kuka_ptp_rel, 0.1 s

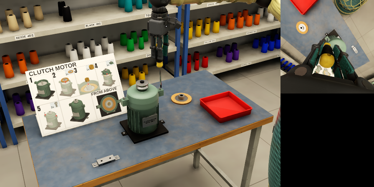R joints 109 36 84 100 106 93 -127, 734 -89 358, 0 0 -100, -18 98 0, 31. Torso joints 623. Base. Camera -16 837 882, 59 -63 -52, -74 -67 -3

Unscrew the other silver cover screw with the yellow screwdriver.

PTP_REL {A1 0.42, A2 -0.06, A3 0.05, A4 -0.08, A5 0.22, A6 0.17, A7 0.76}
GRIP(0.0)
